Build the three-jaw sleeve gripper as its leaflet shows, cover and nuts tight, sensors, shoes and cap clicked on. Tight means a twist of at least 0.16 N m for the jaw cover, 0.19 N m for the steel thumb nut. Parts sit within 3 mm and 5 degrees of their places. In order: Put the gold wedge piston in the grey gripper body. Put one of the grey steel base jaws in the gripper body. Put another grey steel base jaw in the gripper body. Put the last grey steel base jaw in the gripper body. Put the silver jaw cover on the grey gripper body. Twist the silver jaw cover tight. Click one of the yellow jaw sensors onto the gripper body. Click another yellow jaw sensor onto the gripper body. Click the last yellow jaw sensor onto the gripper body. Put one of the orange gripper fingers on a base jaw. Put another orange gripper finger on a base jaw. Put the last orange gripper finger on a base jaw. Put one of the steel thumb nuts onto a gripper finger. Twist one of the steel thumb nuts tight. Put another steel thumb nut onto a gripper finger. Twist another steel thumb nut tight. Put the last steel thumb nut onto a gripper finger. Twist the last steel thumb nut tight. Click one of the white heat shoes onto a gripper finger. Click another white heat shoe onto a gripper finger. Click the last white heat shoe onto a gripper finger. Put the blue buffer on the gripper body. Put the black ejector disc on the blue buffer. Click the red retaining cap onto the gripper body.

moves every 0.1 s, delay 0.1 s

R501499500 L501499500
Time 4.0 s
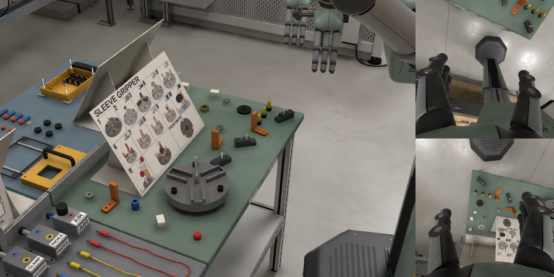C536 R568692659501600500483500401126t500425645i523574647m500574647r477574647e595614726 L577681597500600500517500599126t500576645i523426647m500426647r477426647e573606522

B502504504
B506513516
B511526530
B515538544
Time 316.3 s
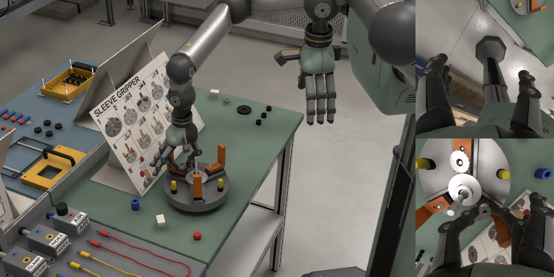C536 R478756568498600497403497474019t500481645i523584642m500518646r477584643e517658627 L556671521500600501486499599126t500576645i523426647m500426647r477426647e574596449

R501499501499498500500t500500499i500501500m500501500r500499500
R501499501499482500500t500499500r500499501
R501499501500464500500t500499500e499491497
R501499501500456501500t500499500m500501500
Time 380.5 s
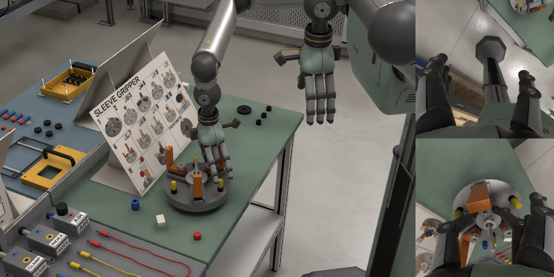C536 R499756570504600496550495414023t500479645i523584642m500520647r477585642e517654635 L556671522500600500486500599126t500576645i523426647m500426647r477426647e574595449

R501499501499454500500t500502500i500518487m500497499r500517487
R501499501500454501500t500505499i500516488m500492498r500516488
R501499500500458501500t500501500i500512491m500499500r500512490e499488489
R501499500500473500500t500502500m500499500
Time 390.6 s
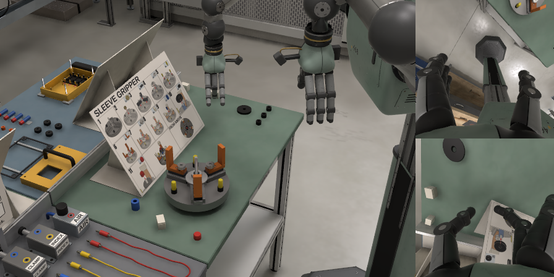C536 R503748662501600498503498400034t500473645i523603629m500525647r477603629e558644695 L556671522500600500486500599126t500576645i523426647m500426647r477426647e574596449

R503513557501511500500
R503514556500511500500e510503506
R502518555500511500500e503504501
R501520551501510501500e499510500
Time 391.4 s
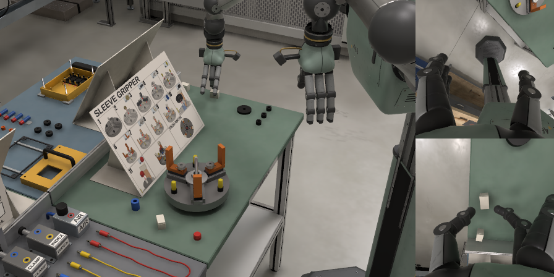C536 R503765702501600497476498403034t500473645i523603629m500525647r477603629e564650698 L556671522500600500486500599126t500576645i523426647m500426647r477426647e574596449

R501503499
hold
hold
hold
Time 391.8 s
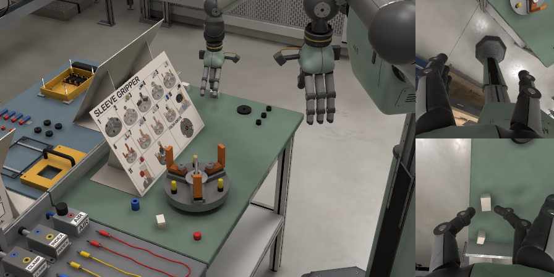C536 R503766702501600498476498403034t500473645i523603629m500525647r477603629e563651698 L556671522500600500486500599126t500576645i523426647m500426647r477426647e574596449

hold
R501498498
R501498497
hold
hold
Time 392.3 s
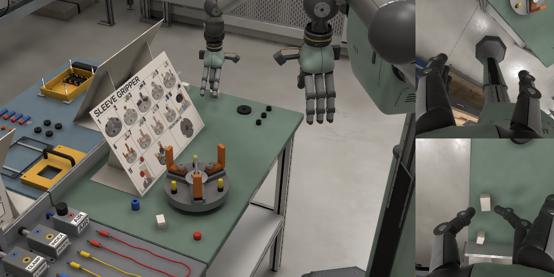C536 R503766702501600498476498403034t500473645i523603629m500525647r477603629e563651698 L556671522500600500486500599126t500576645i523426647m500426647r477426647e574596449

R501498499
hold
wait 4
R501505499500500501500
R501511499
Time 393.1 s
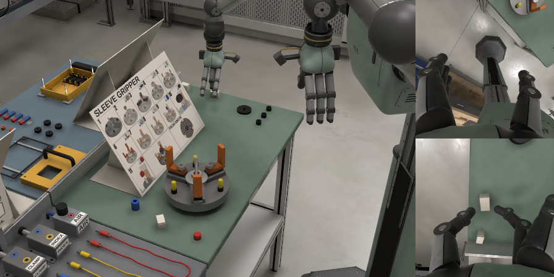C536 R503766702501600498476498403034t500473645i523603629m500525647r477603629e563651698 L556671522500600500486500599126t500576645i523426647m500426647r477426647e574596449

R502513499
R502512499
R501509499
R501506499t500501501m500498500
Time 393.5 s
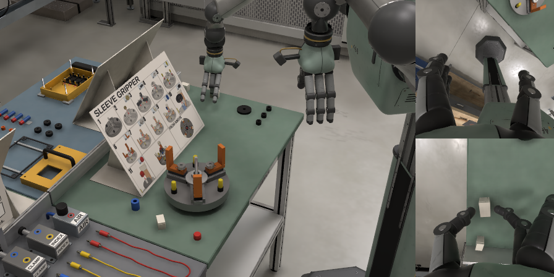C536 R503772702501600498476498403034t500473645i523603629m500525647r477603629e562653697 L556671522500600500486500599126t500576645i523426647m500426647r477426647e574596449

R501503499501501500500t500504501m500494500
Rt500508500m500491500
R501499499500500501500t500511500m500494500
Rt500506500m500494500
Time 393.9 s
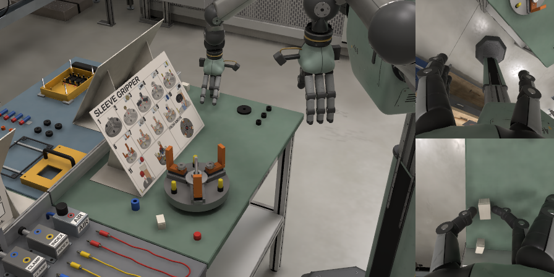C536 R503774702501600498475499403023t500478645i523603629m500519647r477603629e561654696 L556671522500600500486500599126t500576645i523426647m500426647r477426647e574596449

Rt500506500m500495500
R501499499t500503498m500492497
Rt500508496i500496503m500485494r500496503
Rt500512495i500494505m500480491r500493505
Rt500512495i500494505r500494505
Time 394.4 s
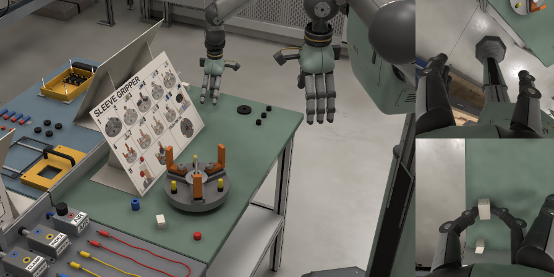C536 R503774702500600498475498403017t500481645i523602630m500516647r477602630e561654696 L556671522500600500486500599126t500576645i523426647m500426647r477426647e574596449

Rt500513495i500494505m500481492r500494505
Ri500494505r500493505
R502498500i500493505
Ri500493505r500493504
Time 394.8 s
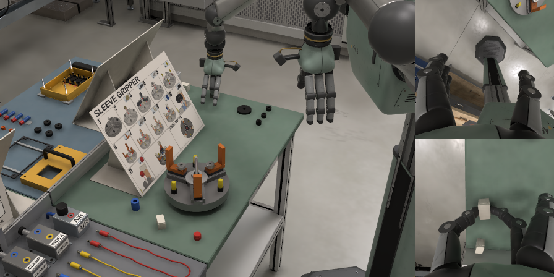C536 R503774702500600498475498403016t500482645i523594636m500516646r477594637e561654696 L556671522500600500486500599126t500576645i523426647m500426647r477426647e574596449

Ri500496503r500493504
R501499499i500497502r500493504
Ri500499500r500493504
R501497499r500493504
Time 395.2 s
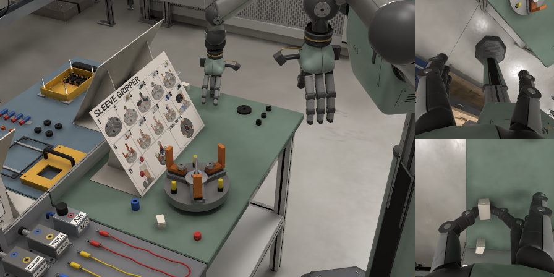C536 R503774702500600498475498403016t500482645i523589640m500516646r477585641e561654696 L556671522500600500486500599126t500576645i523426647m500426647r477426647e574596449

R501493499i500499500
R500482494500498500500i500495502
R498467484500495500500i500494503
R496456476500493500500i500494503
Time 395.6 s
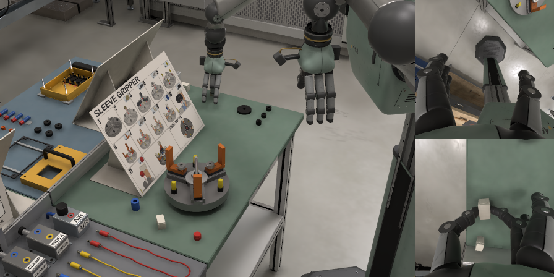C536 R503771701500600498476498403016t500482645i523586641m500516646r477579645e563653697 L556671522500600500486500599126t500576645i523426647m500426647r477426647e574596449

R494455470500492500500i500494503
R493460465500491499500e497486498
R491465459500489499500
R488472452500486500500
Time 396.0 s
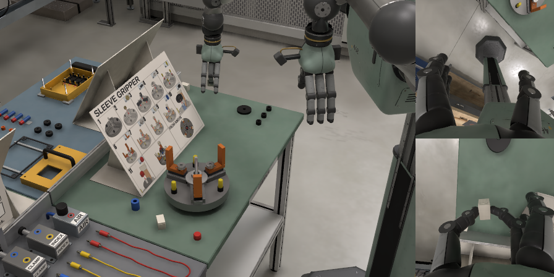C536 R501753689500600498488498401016t500482645i523579645m500516646r477578645e566647699 L556671522500600500486500599126t500576645i523426647m500426647r477426647e574596449

R486481446500484500500
R486487443500483499500
R485489441500482499500
R485489441500483500500e465492474
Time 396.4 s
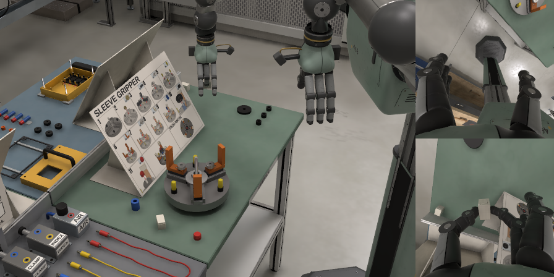C536 R495744670500600498508498400016t500482645i523578645m500516646r477578645e556644694 L556671522500600500486500599126t500576645i523426647m500426647r477426647e574596449

R485490442499483500500e465490471
R485490442499483500500
R485489441499483500500
R485490441500482500500
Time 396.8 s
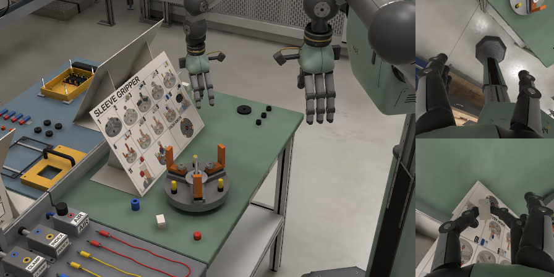C536 R488740641501600498537498407016t500482645i523578645m500516646r477578645e542640682 L556671522500600500486500599126t500576645i523426647m500426647r477426647e574596449

R485490441500482500500
R485489440499483500500
R485489441499483500500e473491452
R485489441500482501500e475484445
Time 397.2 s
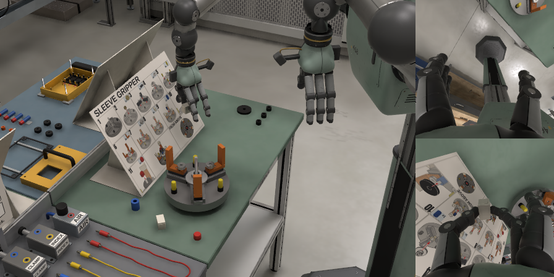C536 R481736616502600498560497420016t500482645i523578645m500516646r477578645e528638665 L556671522500600500486500599126t500576645i523426647m500426647r477426647e574596449

R486489441500482501500e479484443
R487491441499483501500
R487493441499483501500
R488499448500485501500
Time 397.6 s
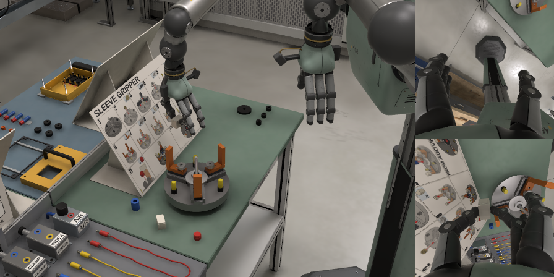C536 R474732590502600498579497439016t500482645i523578645m500516646r477578645e519633642 L556671521500600500486500599126t500576645i523426647m500426647r477426647e574595449

R491506462500489501500
R496510478499493501500
R499509492
R501505501
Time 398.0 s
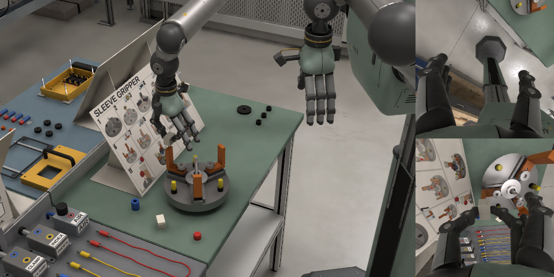C536 R470734572502600498589497454016t500482645i523578645m500516646r477578645e516635624 L556671521500600501486499599126t500576645i523426647m500426647r477426647e574595449

R501502503500500500500
hold
hold
hold
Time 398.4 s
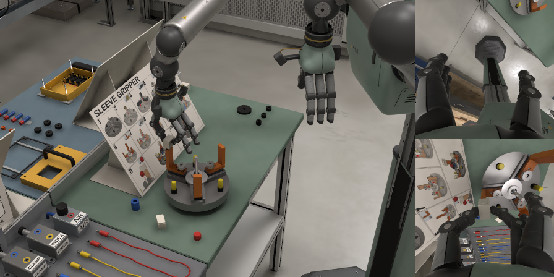C536 R470736573502600498589497455016t500482645i523578645m500516646r477578645e516636624 L556671522500600500486500599126t500576645i523426647m500426647r477426647e574595449

R502499500
hold
hold
R501499501
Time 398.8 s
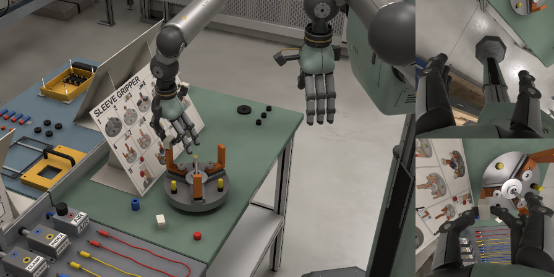C536 R470736572502600498589497455016t500482645i523578645m500516646r477578645e516636624 L556671521500600501486499599126t500576645i523426647m500426647r477426647e574596449

hold
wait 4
R502500502
hold
hold
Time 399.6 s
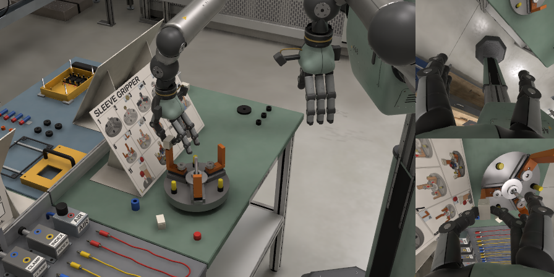C536 R470736572502600498589497455016t500482645i523578645m500516646r477578645e516636624 L556671521500600501486499599126t500576645i523426647m500426647r477426647e574596449

R501499501
hold
R500500501501500500500
R499502502
R500503502501501499500
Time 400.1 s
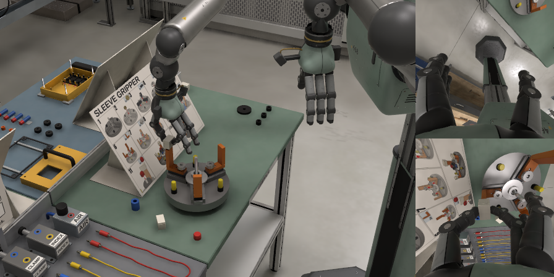C536 R469736573502600499589498454016t500482645i523578645m500516646r477578645e516636623 L556671521500600501486500599126t500576645i523426647m500426647r477426647e574596449

R501504501
R501504500
R501504501
R502503501
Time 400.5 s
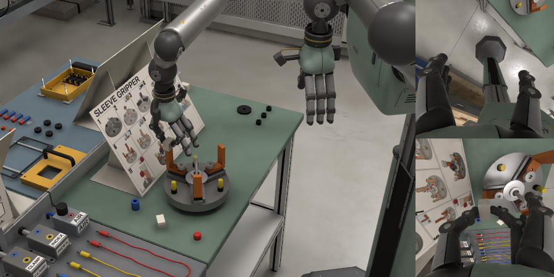C536 R469738573503600500589497454016t500482645i523578645m500516646r477578645e516638622 L556671521500600501486499599126t500576645i523426647m500426647r477426647e574596449

hold
hold
hold
R501503501500499501500t500518492i500501499m500471485r500501499
R501507501500498501500t500522490m500466481
